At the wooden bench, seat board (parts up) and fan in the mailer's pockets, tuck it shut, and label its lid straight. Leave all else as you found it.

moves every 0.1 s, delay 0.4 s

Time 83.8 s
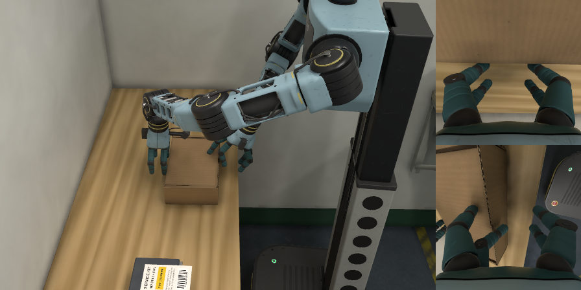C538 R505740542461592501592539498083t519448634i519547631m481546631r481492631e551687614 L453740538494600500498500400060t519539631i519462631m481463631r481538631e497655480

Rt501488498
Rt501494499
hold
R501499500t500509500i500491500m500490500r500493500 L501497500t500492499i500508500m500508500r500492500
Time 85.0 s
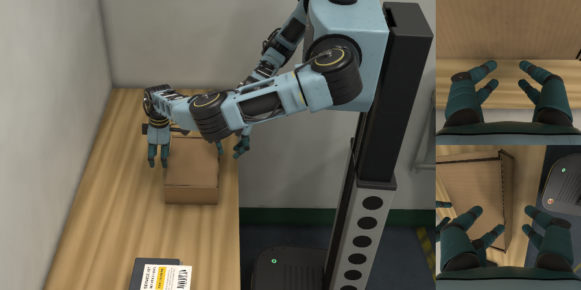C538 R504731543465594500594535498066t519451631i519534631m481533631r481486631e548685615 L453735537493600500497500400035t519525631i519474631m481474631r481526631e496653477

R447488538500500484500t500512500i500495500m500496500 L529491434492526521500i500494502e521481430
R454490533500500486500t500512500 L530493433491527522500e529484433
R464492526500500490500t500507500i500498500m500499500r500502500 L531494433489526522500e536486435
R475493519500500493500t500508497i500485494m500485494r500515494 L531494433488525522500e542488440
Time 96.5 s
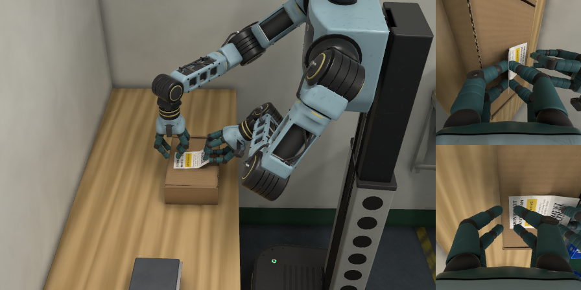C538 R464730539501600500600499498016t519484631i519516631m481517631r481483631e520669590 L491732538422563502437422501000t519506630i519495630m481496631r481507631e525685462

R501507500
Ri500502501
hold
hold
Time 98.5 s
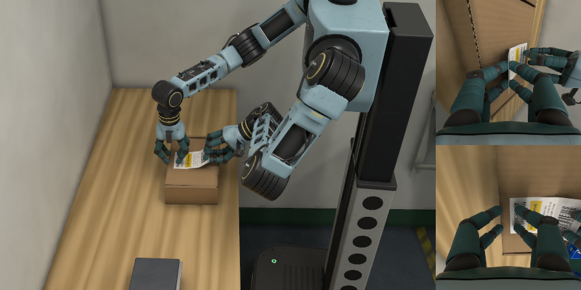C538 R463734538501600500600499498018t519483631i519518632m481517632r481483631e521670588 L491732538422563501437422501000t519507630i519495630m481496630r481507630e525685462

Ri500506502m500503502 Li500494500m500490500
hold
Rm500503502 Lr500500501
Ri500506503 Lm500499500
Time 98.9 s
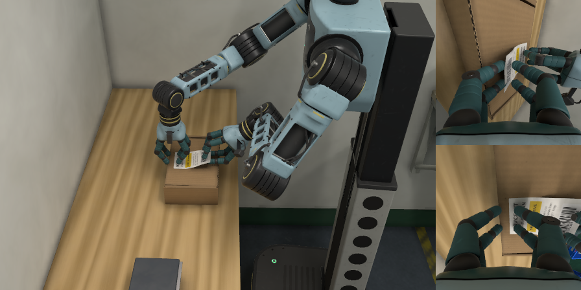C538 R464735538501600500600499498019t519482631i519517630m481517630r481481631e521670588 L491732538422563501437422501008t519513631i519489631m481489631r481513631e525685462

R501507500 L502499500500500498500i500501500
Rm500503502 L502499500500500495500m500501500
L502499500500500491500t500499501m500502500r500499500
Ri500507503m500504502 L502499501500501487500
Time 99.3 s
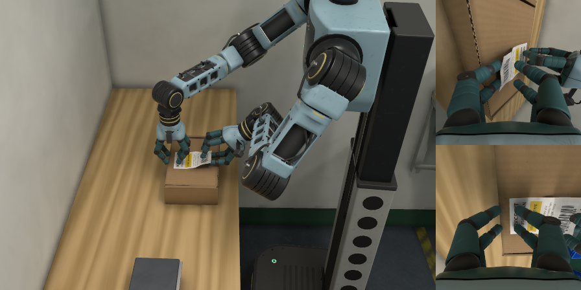C538 R464735538501600500600499498020t519482631i519517630m481518630r481481631e521670588 L490732537422563501437422501018t519517631i519483631m481480631r481517631e525685462

L502499501500501485500t500499500m500501499
Rm500504503 L502499500500500485500m500501500
R501507501 L504499500500500486500m500501500
Ri500508503 L508499500500500490500
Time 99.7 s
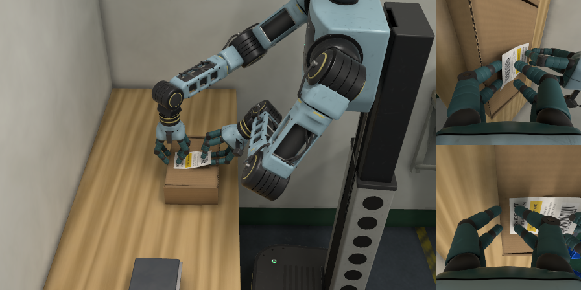C538 R464734538501600500600499498020t519482631i519517630m481518630r481481631e521669587 L491732538426567501433426501017t519517631i519484631m481482631r481517631e525685462

Ri500508503m500505502 L513497499500500493500
Rm500505502 L518495497
R502506501 L519491491
R502504500i500508503 L517489479500500500500
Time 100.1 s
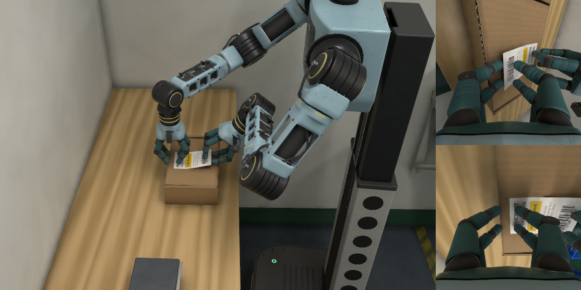C538 R463734538501600500600499498020t519482631i519518631m481518631r481481631e521669587 L492732538438579501422438501016t519516631i519484631m481483631r481516631e524684461

R502501500 L511487465
R504496500 L503487451500500500500
R509492500i500508502 L496489442500500499500
R520490500 L490492437499500497500
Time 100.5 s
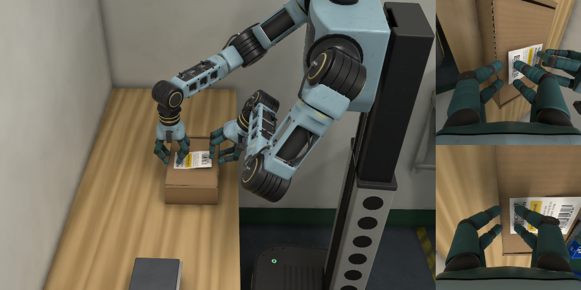C538 R463734538501600500600499498020t519482631i519518631m481518631r481481631e521669588 L497731537442581501419441501016t519516631i519484631m481484631r481516631e525684460

R532490501i500498499m500498499 L488495440499500497500
R544494501i500495498m500497498 L489497449499499497500
R548498501i500494498m500497498 L491499463500499498500
R543500501m500498499 L494499478
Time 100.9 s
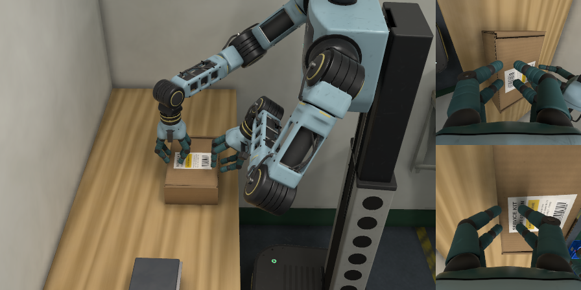C538 R465733538500600500600500497026t519482631i519524634m481522633r481481631e521670589 L498726520442582502418442501016t519516631i519484631m481484631r481516631e527680446

R532501501 L497500489
R519501501
hold
hold
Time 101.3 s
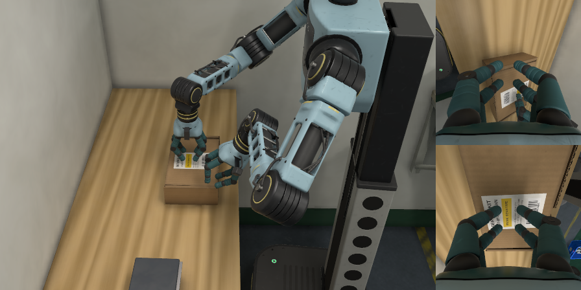C538 R476731538499600500600501497023t519482631i519521632m481519631r481481631e526675596 L495726505445583502417445501016t519516631i519484631m481484631r481516631e529670429

hold
R501499500
hold
hold
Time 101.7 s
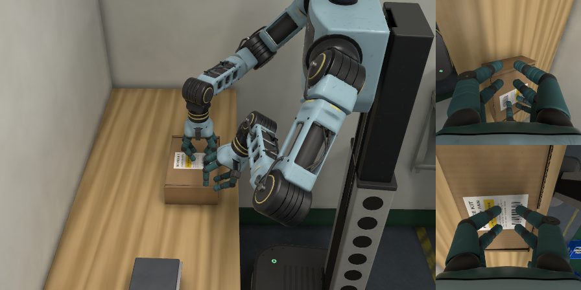C538 R484731538500600500600500497021t519482631i519519632m481519631r481481631e530678599 L494726502445584502416445501016t519516631i519484631m481484631r481516631e530667427

hold
L501500502
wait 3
R501501501 L501499501
R501504501
R502507501
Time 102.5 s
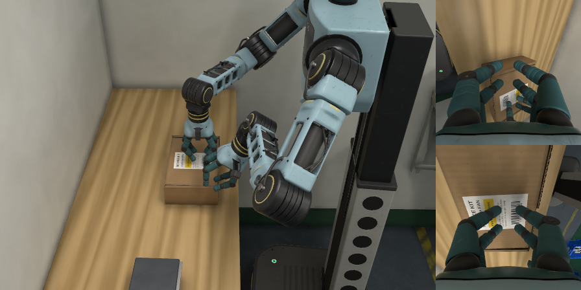C538 R484731538500600500600500497021t519482631i519519631m481519631r481481631e530678599 L494726503445584502416445501016t519516631i519484631m481484631r481516631e530668427

R502510501
R502511501
R502511501500499500500
R502508501
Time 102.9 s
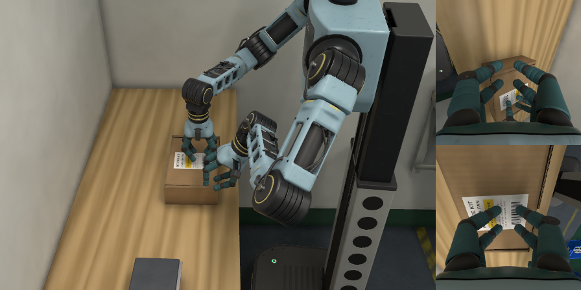C538 R484732538500600500600500497021t519482631i519519631m481519631r481481631e530678599 L494726503445584502416445501016t519516631i519484631m481484631r481516631e530668427

hold
R502504501t500499501
R502501501
R502496501r500500501
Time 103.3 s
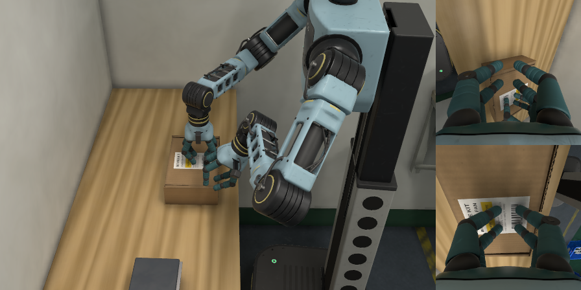C538 R484735538500600500600500497021t519482631i519519631m481519631r481482631e530678599 L494726503445584502416445501016t519516631i519484631m481484631r481516631e530668427

R502490501
R502487501
R502487501500500500500
hold
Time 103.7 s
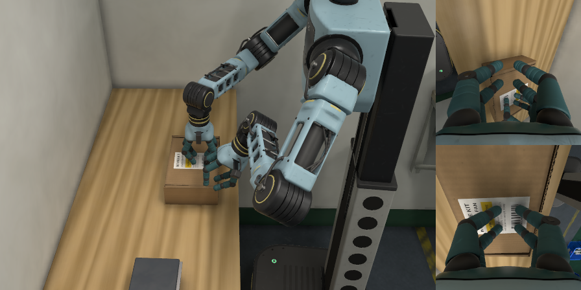C538 R484735538499600500600501498021t519482631i519519631m481519631r481482630e530678599 L494726503445584502416445501016t519516631i519484631m481484631r481516631e530668427

hold
R500498500
hold
hold
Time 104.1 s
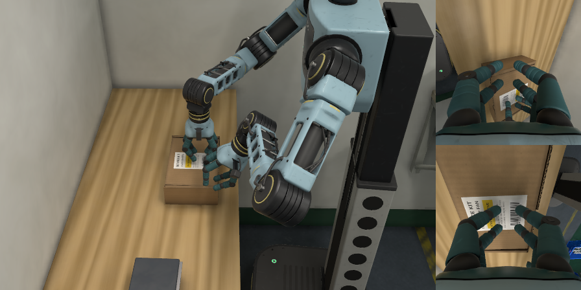C538 R484731538500600500600500498022t519481631i519519631m481519631r481481631e530678600 L494726503445584502416445501016t519516631i519484631m481484631r481516631e530668427

hold
R502495504t500489500i500511500m500511500r500488500 L497496500499500498500t500512500i500488500m500488500r500512500
R503489508t500481500i500519500m500519500r500481500 L492491499499500496500t500522500i500478500m500478500r500522500
R504481516 L482482498499501493500i500480500
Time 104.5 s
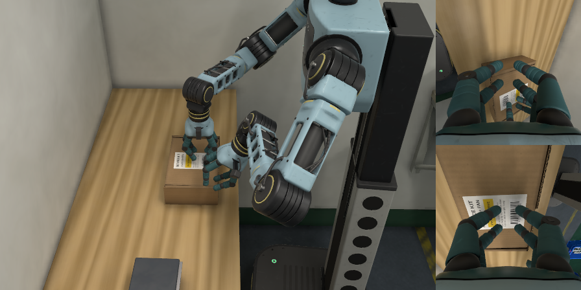C538 R484731538500600500600500498022t519481631i519519631m481519631r481481631e529678600 L493726503445584502416445501016t519516631i519484631m481484631r481516631e530668427

R505476525500501501500 L474475497500501490500
R507473536 L470470496500501489500
R509473546500500502500 L470470496500500488500m500498500
R510475554500500503500 L475474497499500490500
R511479560500500503500m500501500 L483481498499500493500
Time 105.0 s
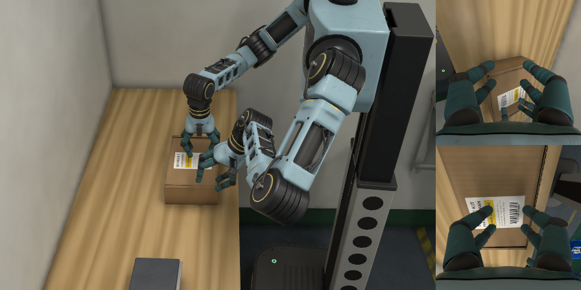C538 R485728540500600500600500498052t519465632i519533632m481533631r481467632e530677602 L491723502448586501414448502051t519534631i519467631m481467631r481533632e528666427

R511482563501500503500r500499500e526490549 L491489500
R510483563501500503500
R510485558501500503500 L499498500
R509486551 L500499500500500500500
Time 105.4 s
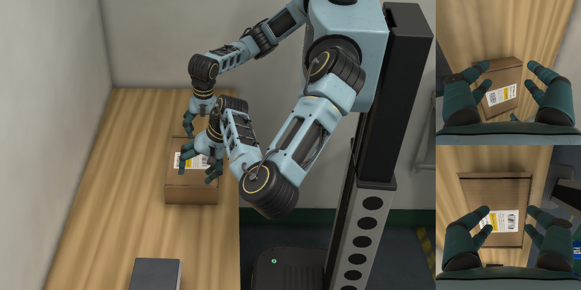C538 R487719553497600499600503498059t519462631i519537631m481537631r481463631e533676614 L481715501460592501409460502059t519538631i519462631m481462631r481538631e523661427

R507490539501500502500
R505492528
R503496516
hold
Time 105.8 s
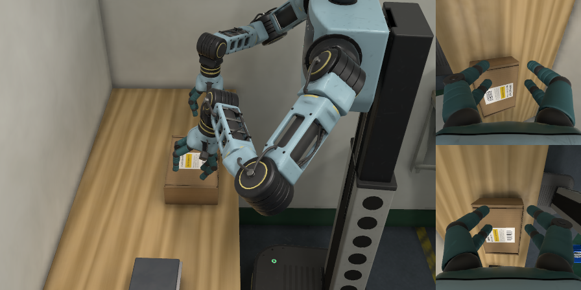C538 R490713573493600500600507497059t519462631i519537631m481538631r481462631e542672631 L479712501463593500407463503059t519538631i519462631m481462631r481538631e521660427

hold
hold
R501499500
hold
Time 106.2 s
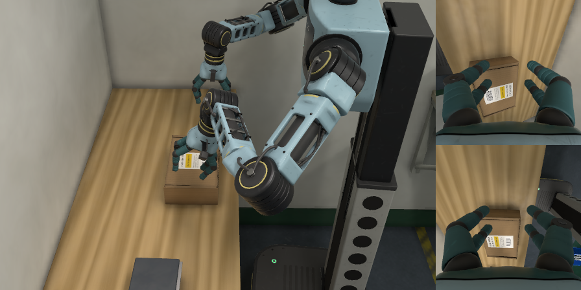C538 R492711584491600500600509497059t519462631i519537631m481538631r481462631e548668639 L479712501463593500407463503059t519538631i519462631m481462631r481538631e521660427

hold
hold
hold
hold
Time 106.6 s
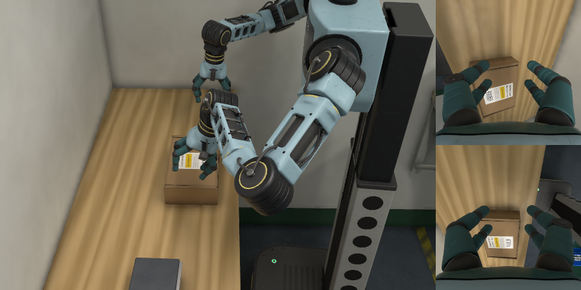C538 R492711584491600500600509497059t519462631i519537631m481538631r481462631e549667639 L479712501463593500407463503059t519538631i519462631m481462631r481538631e521660427

hold
hold
hold
hold
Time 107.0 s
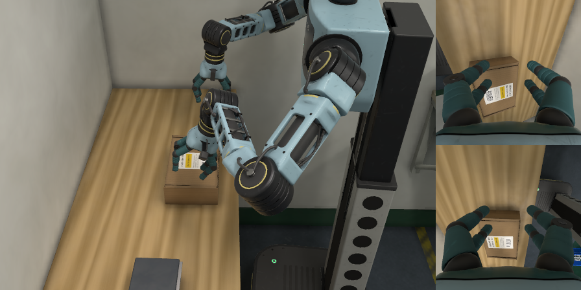C538 R492710584491600501600509497059t519462631i519537631m481538631r481462631e548667639 L479712501463593500407463503059t519538631i519462631m481462631r481538631e521660427

done
